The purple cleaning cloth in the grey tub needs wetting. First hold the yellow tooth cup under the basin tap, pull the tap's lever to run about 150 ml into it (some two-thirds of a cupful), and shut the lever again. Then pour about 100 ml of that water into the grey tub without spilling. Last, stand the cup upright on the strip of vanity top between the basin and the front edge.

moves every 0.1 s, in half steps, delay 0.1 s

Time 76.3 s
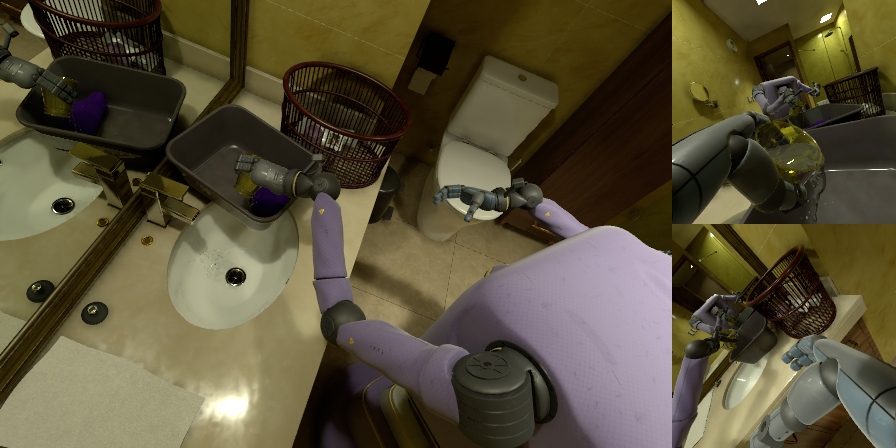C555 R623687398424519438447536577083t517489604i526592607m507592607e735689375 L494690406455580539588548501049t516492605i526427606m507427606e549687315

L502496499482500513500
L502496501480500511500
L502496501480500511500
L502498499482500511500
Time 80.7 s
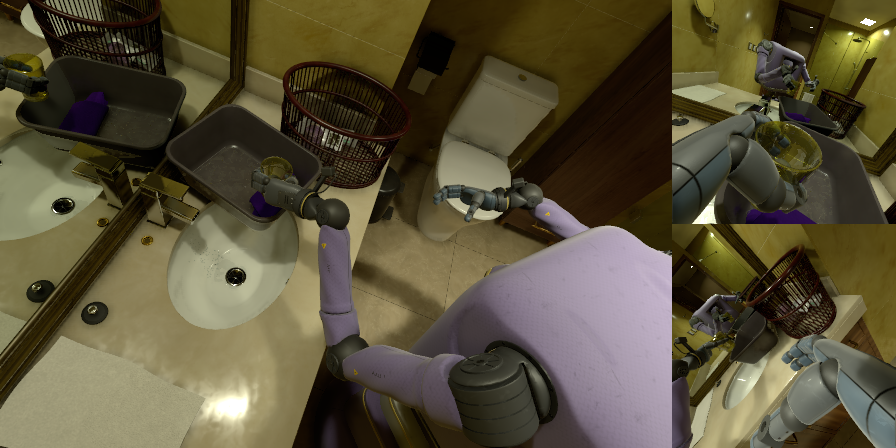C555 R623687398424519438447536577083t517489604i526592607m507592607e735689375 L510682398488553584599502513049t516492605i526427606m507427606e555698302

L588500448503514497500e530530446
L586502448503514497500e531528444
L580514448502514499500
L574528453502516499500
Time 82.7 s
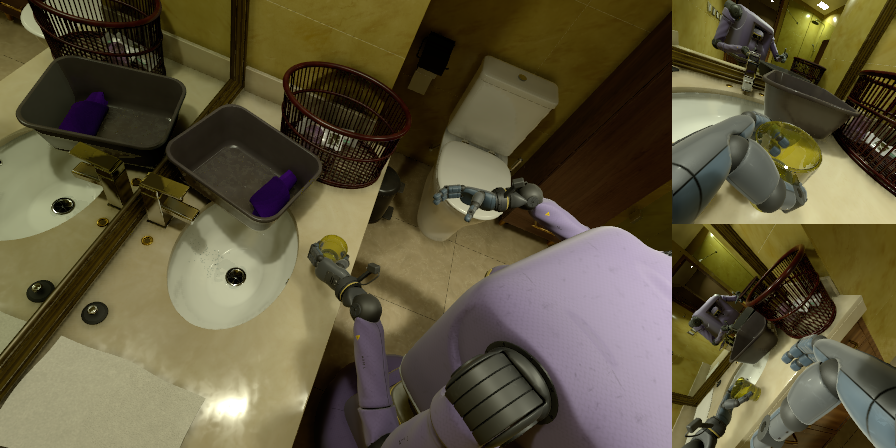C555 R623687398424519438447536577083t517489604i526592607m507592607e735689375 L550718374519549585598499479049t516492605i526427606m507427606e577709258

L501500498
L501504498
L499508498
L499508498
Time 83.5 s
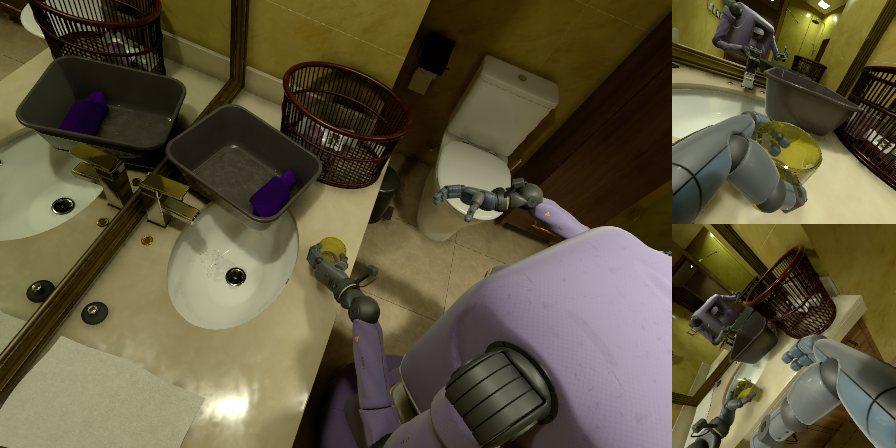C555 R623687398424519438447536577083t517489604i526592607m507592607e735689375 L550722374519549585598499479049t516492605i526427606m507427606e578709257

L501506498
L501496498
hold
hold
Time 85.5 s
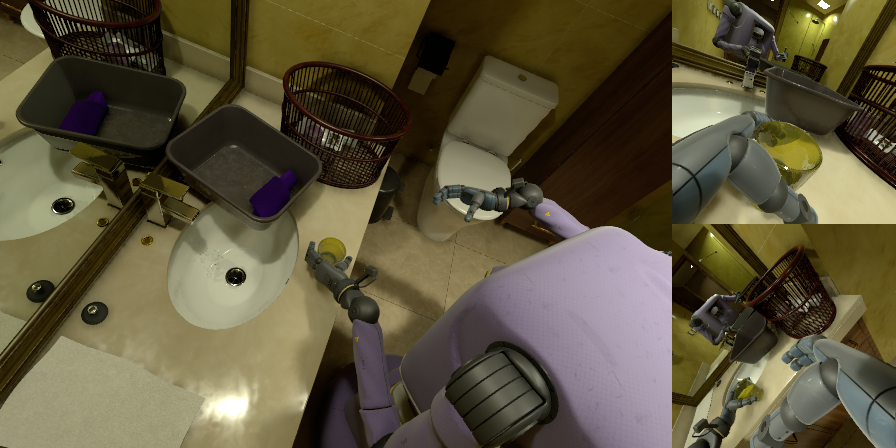C555 R623687398424519438447536577083t517489604i526592607m507592607e735689375 L550722374519549585598499479082t517511604i526408607m507408607e578709258

hold
hold
hold
hold
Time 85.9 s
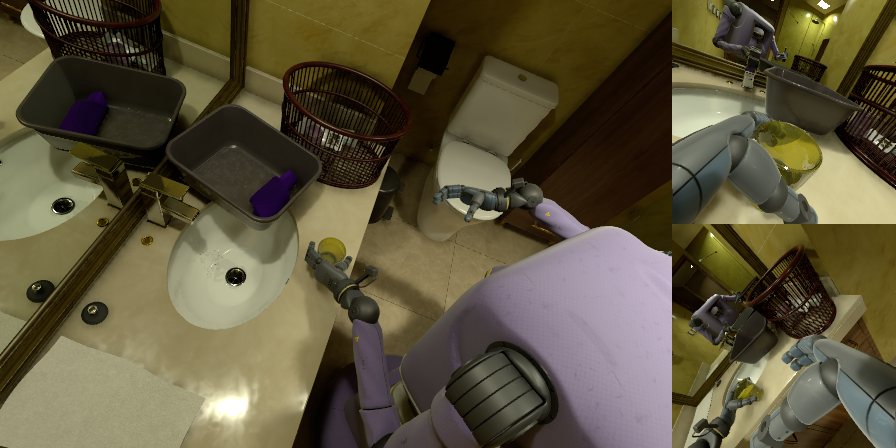C555 R623687398424519438447536577083t517489604i526592607m507592607e735689375 L550722374519549585598499479082t517511604i526408606m507408606e578709258

hold
hold
hold
hold
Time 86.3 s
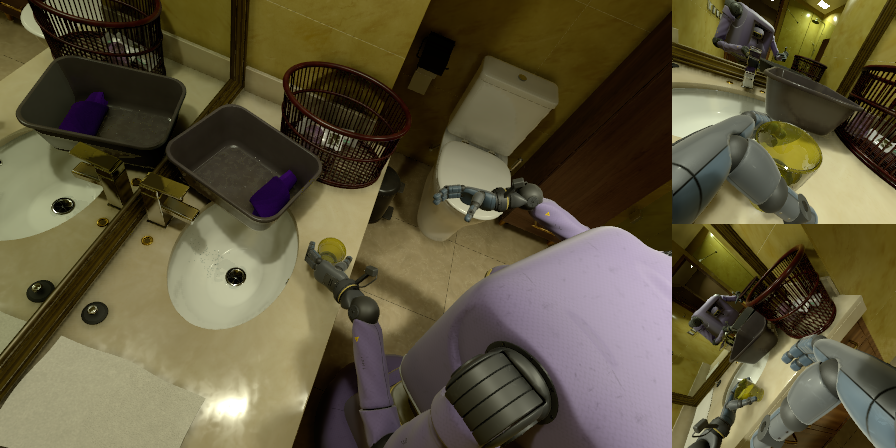C555 R623687398424519438447536577083t517489604i526592607m507592607e735689375 L550722374519549585598499479082t517511604i526408606m507408606e578709258

hold
L500494494
L499490489
L497484482
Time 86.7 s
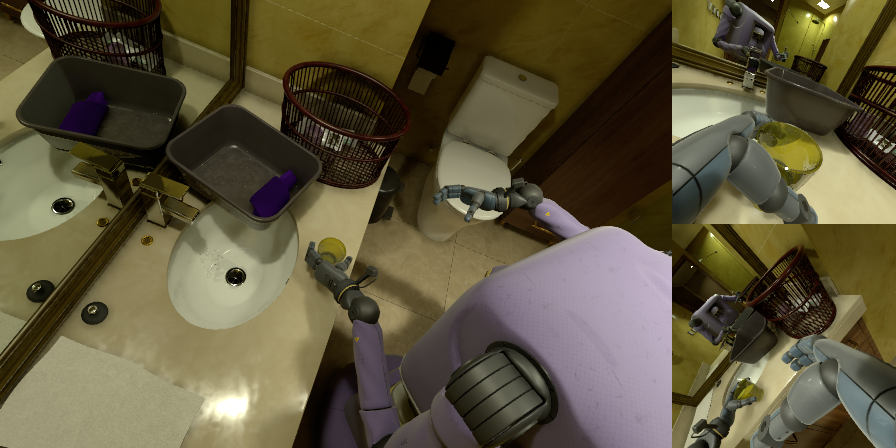C555 R623687398424519438447536577083t517489604i526592607m507592607e735689375 L550721373519549585598499479082t517511604i526408606m507408606e578709257

L496474478
L495462474
L494452471
L491440473
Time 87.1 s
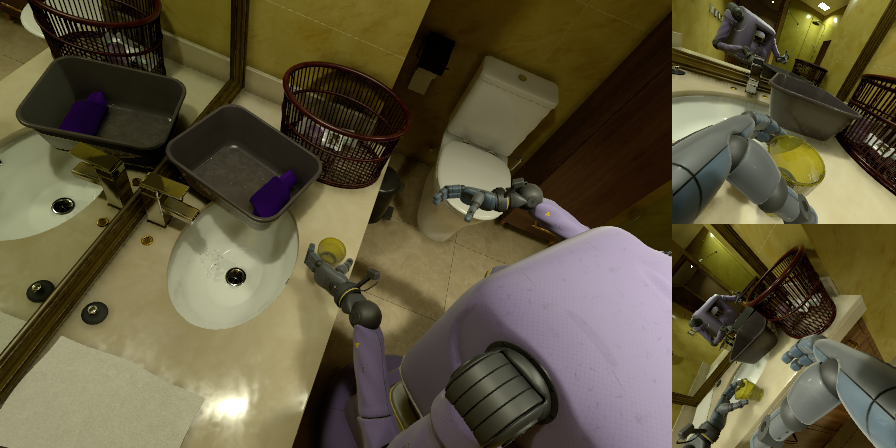C555 R623687398424519438447536577083t517489604i526592607m507592607e735689375 L549715369519549585598498479082t517511604i526408606m507408606e577708253

L488432476e462488489
L477430479e452486494
L468432482e446484499
L463440485e448484501
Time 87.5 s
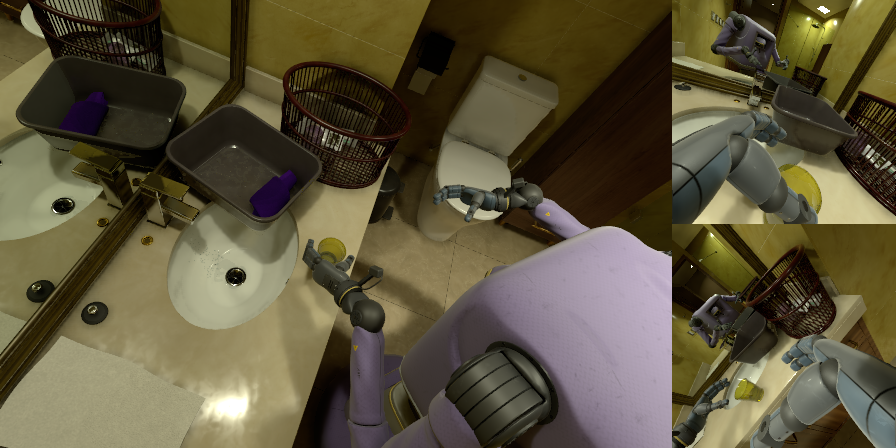C555 R623687398424519438447536577083t517489604i526592607m507592607e735689375 L544700363519549585598498479082t517511604i526408606m507408606e566704250

L463450489e453484503
L473466492e466486503
L483478495
hold
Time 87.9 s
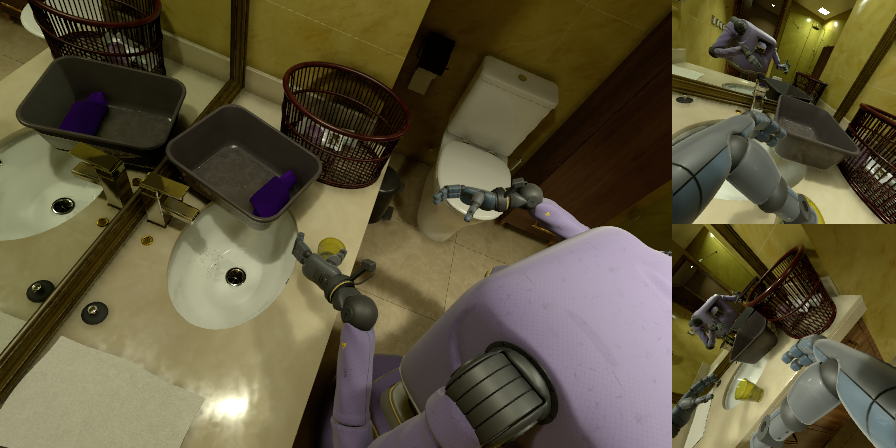C555 R623687398424519438447536577083t517489604i526592607m507592607e735689375 L537692362519549585598498479082t517511604i526408606m507408606e558701250

hold
hold
hold
hold
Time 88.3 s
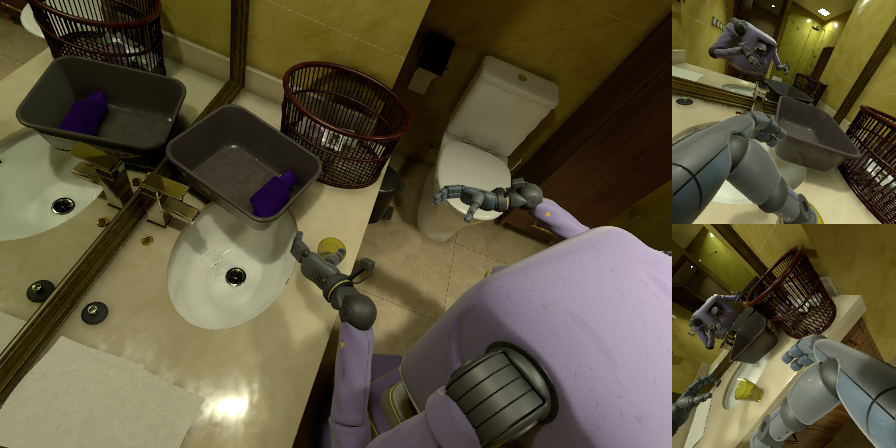C555 R623687398424519438447536577083t517489604i526592607m507592607e735689375 L537692362519549585598498479082t517511604i526408606m507408606e558701250

hold
hold
hold
hold
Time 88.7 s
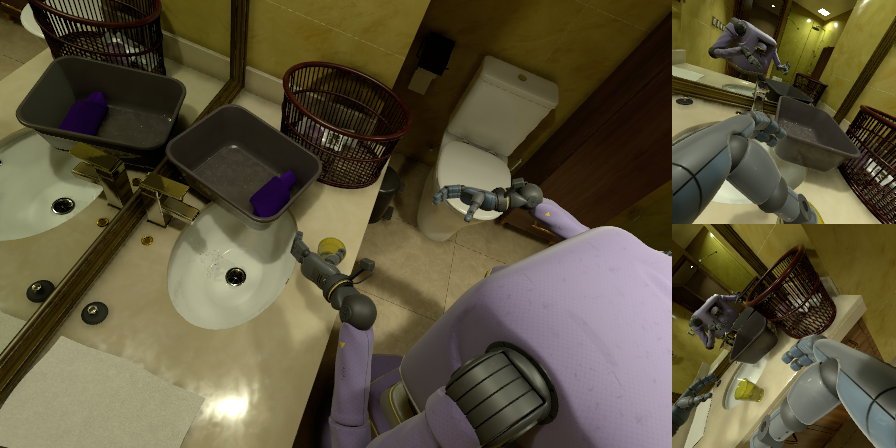C555 R623687398424519438447536577083t517489604i526592607m507592607e735689375 L537692362519549585598498479082t517511604i526408606m507408606e558701250

hold
L501496498
hold
hold
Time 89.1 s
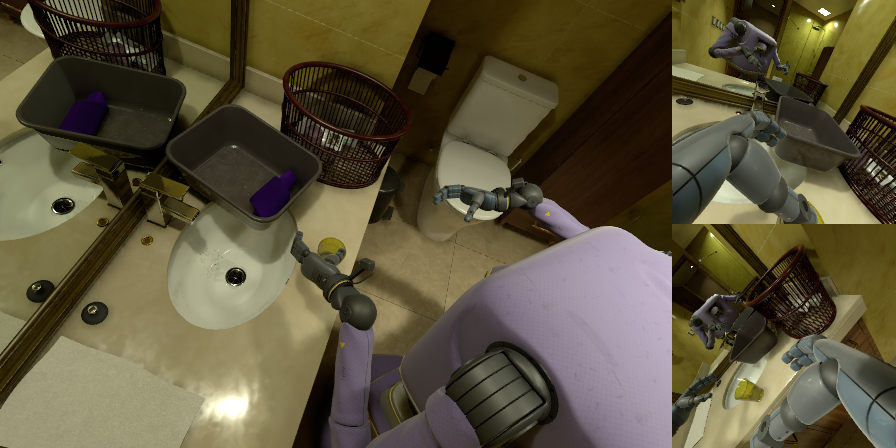C555 R623687398424519438447536577083t517489604i526592607m507592607e735689375 L537692362519549585598498479082t517511604i526408606m507408606e558701250

hold
hold
hold
hold
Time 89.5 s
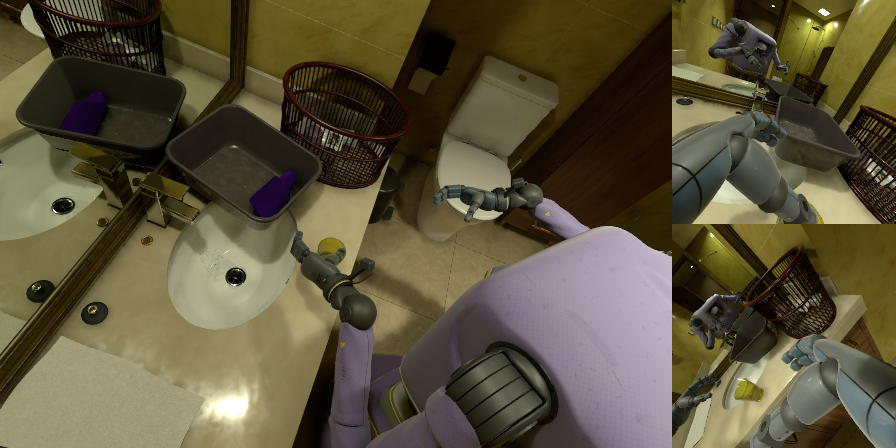C555 R623687398424519438447536577083t517489604i526592607m507592607e735689375 L537692362519549585598498479082t517511604i526408606m507408606e558701250

hold
hold
hold
hold
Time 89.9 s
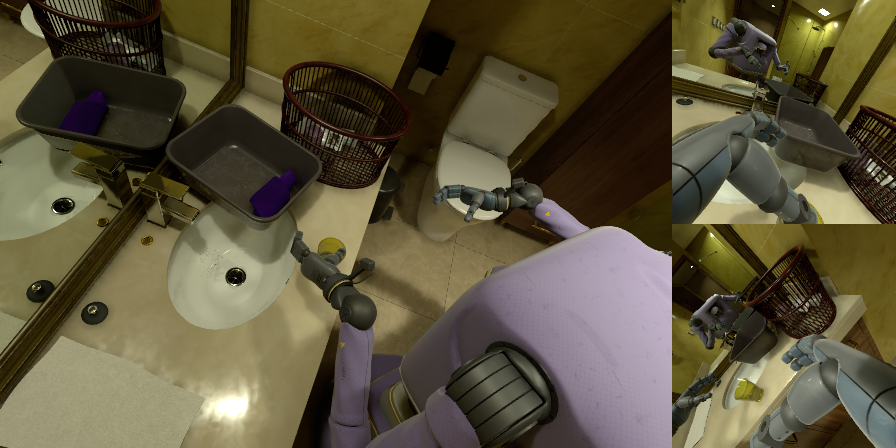C555 R623687398424519438447536577083t517489604i526592607m507592607e735689375 L537692362519549585598498479082t517511604i526408606m507408606e558701250

hold
hold
hold
hold
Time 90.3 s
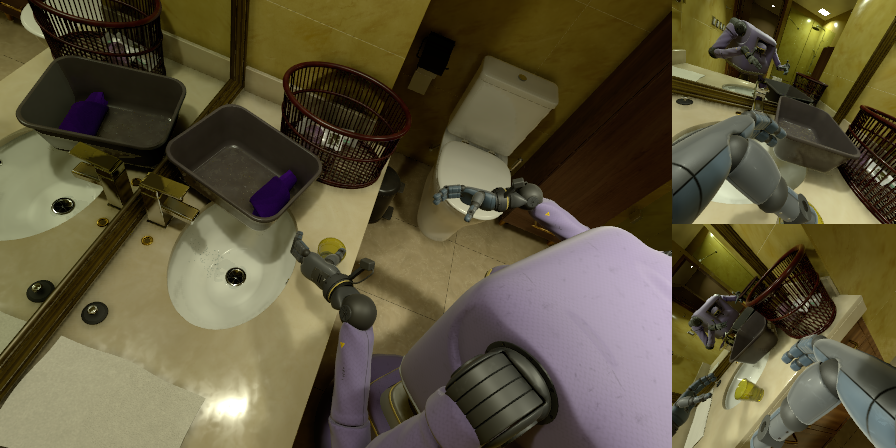C555 R623687398424519438447536577083t517489604i526592607m507592607e735689375 L537692362519549585598498479082t517511604i526408606m507408606e558701250

hold
hold
hold
hold
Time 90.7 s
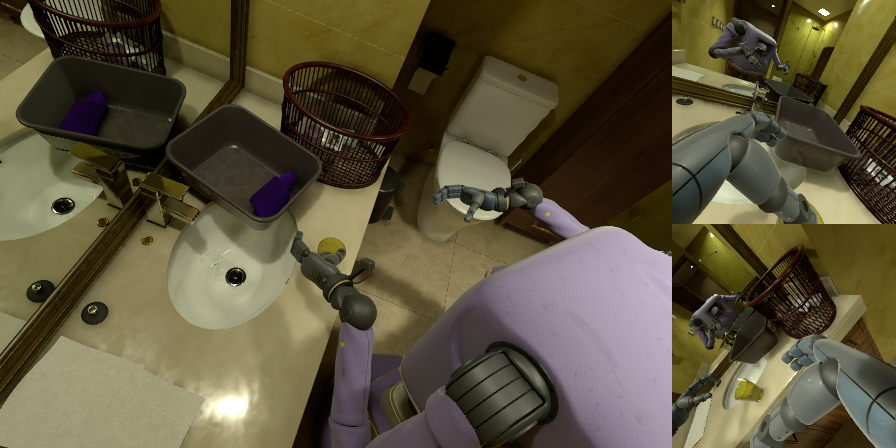C555 R623687398424519438447536577083t517489604i526592607m507592607e735689375 L537692362519549585598498479082t517511604i526408606m507408606e558701250

hold
hold
hold
hold
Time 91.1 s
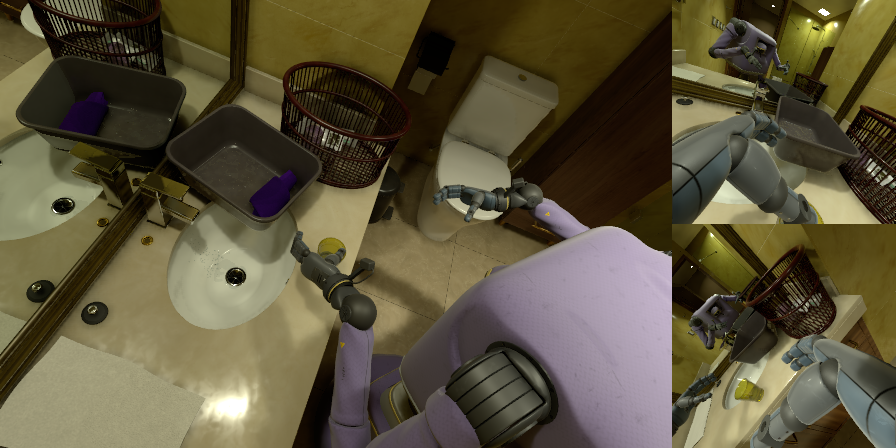C555 R623687398424519438447536577083t517489604i526592607m507592607e735689375 L537692362519549585598498479082t517511604i526408606m507408606e558701250

hold
hold
hold
hold
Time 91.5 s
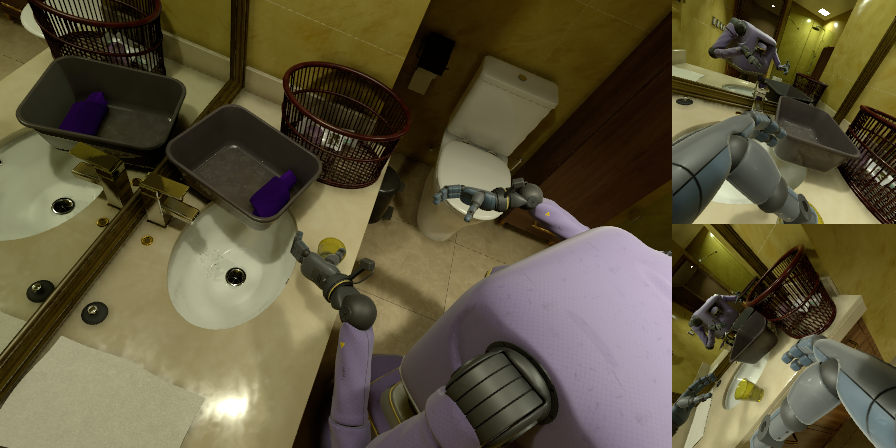C555 R623687398424519438447536577083t517489604i526592607m507592607e735689375 L537692362519549585598498479082t517511604i526408606m507408606e558701250

hold
hold
hold
hold
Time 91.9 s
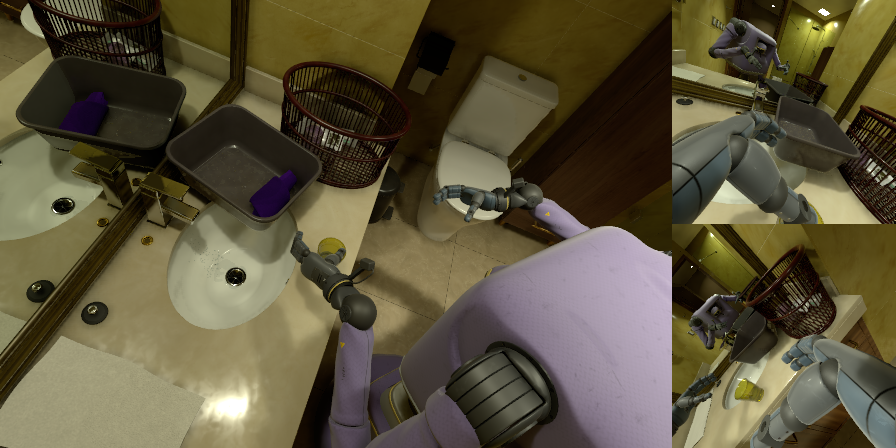C555 R623687398424519438447536577083t517489604i526592607m507592607e735689375 L537692362519549585598498479082t517511604i526408606m507408606e558701250

hold
hold
hold
hold
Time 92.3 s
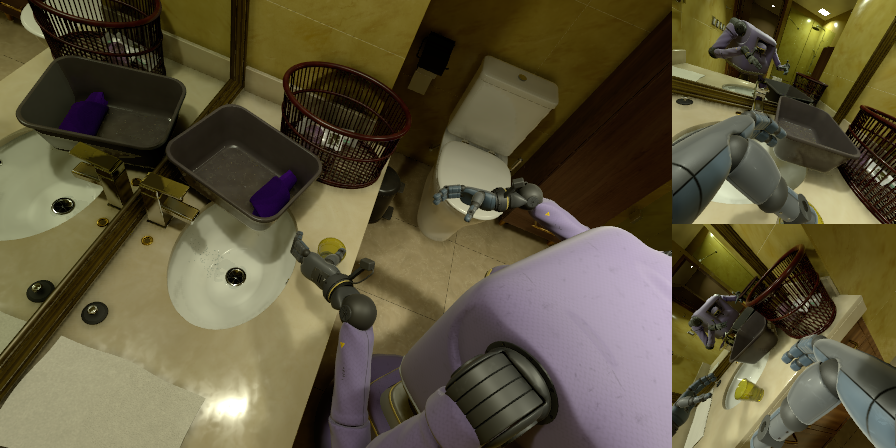C555 R623687398424519438447536577083t517489604i526592607m507592607e735689375 L537692362519549585598498479082t517511604i526408606m507408606e558701250

hold
hold
hold
hold
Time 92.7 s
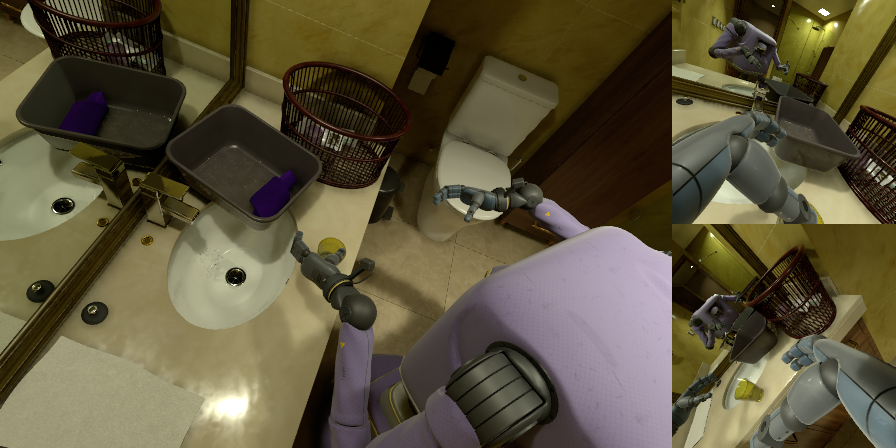C555 R623687398424519438447536577083t517489604i526592607m507592607e735689375 L537692362519549585598498479082t517511604i526408606m507408606e558701250

hold
hold
hold
hold
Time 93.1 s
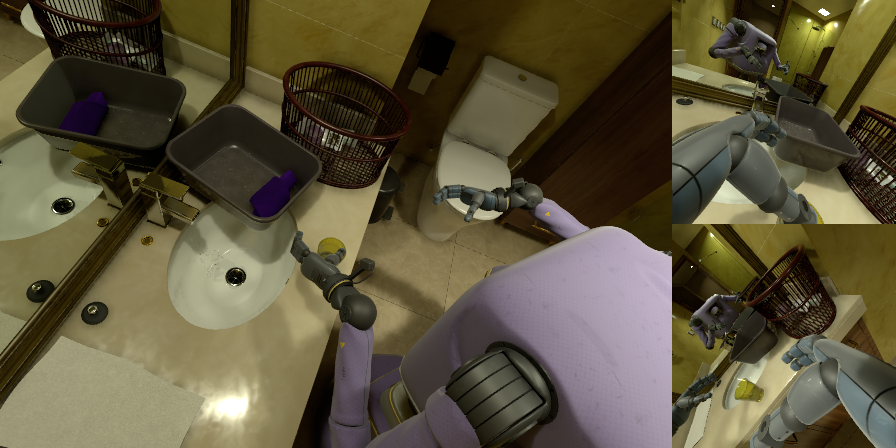C555 R623687398424519438447536577083t517489604i526592607m507592607e735689375 L537692362519549585598498479082t517511604i526408606m507408606e558701250

hold
hold
hold
hold
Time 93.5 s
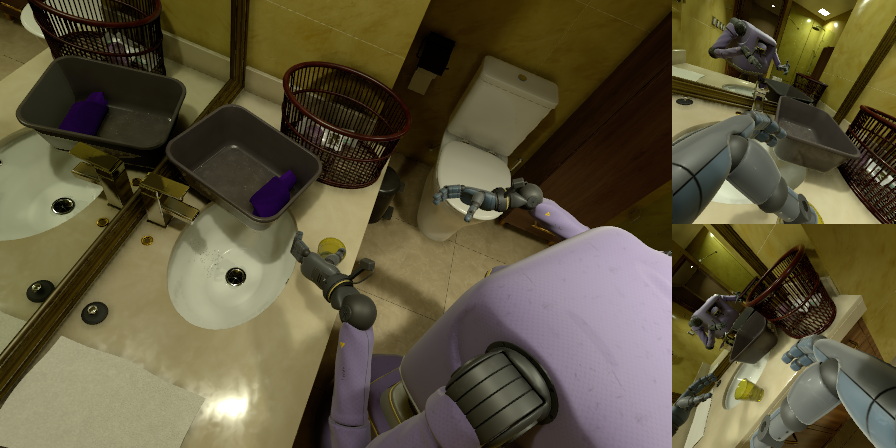C555 R623687398424519438447536577083t517489604i526592607m507592607e735689375 L537692362519549585598498479082t517511604i526408606m507408606e558701250

hold
hold
hold
hold
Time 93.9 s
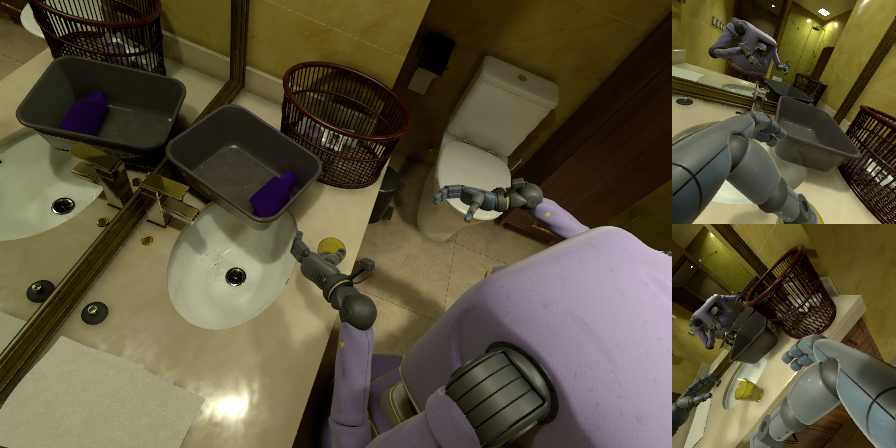C555 R623687398424519438447536577083t517489604i526592607m507592607e735689375 L537692362519549585598498479082t517511604i526408606m507408606e558701250

hold
hold
hold
hold
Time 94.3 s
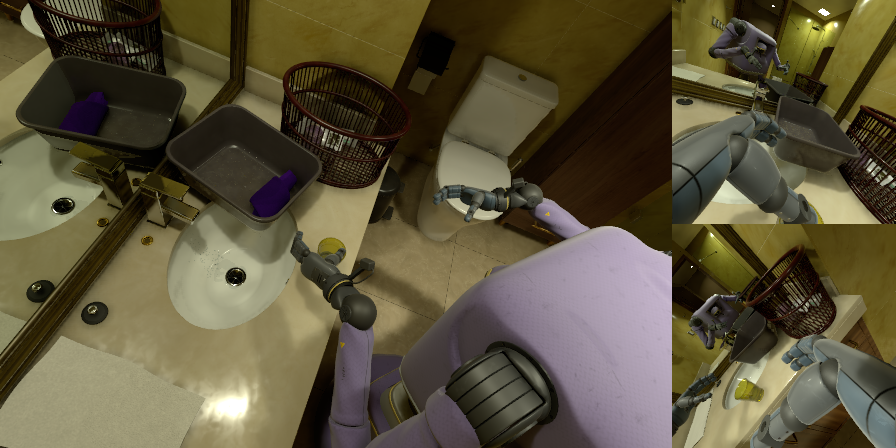C555 R623687398424519438447536577083t517489604i526592607m507592607e735689375 L537692362519549585598498479082t517511604i526408606m507408606e558701250

hold
hold
hold
hold
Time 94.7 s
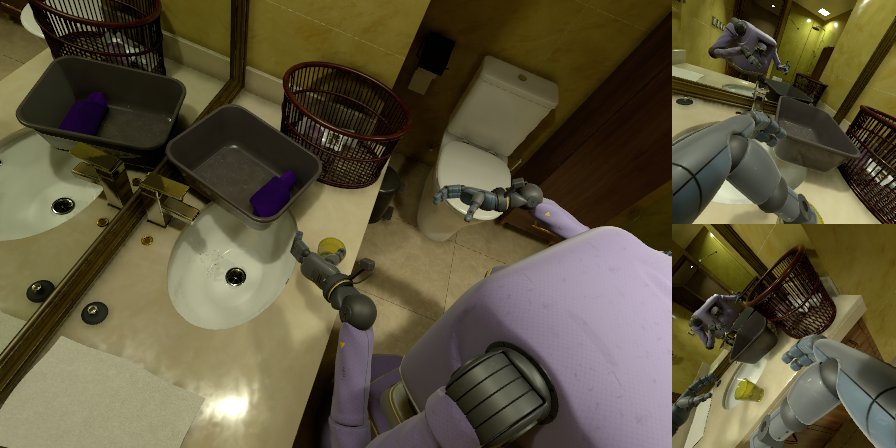C555 R623687398424519438447536577083t517489604i526592607m507592607e735689375 L537692362519549585598498479082t517511604i526408606m507408606e558701250

hold
hold
hold
hold
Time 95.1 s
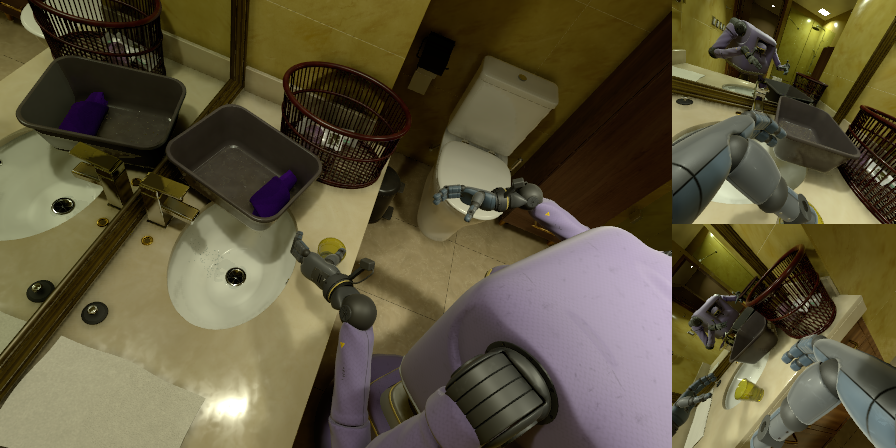C555 R623687398424519438447536577083t517489604i526592607m507592607e735689375 L537692362519549585598498479082t517511604i526408606m507408606e558701250

hold
hold
hold
hold
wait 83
done
